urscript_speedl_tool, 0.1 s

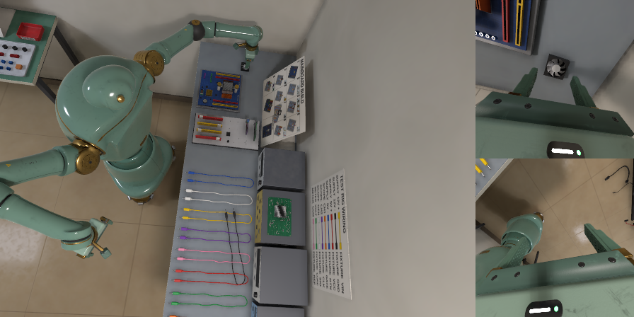R -345 1095 39, 0 100 0, -42 0 -91, 110. L 240 1305 1022, 0 100 0, 1 0 100, 66. Base. Camera 1371, 13 94 31, 99 -14 0

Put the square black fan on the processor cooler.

speedl(in_tool([0.000, 0.000, 0.000, 0.00, 0.00, 0.00]), a=5) # right
rq_move(0) # right
speedl(in_tool([-0.001, 0.000, 0.053, -0.04, 0.06, 0.10]), a=5) # left
rq_move(103) # left
set_base([0.000, 0.000, 0.00])
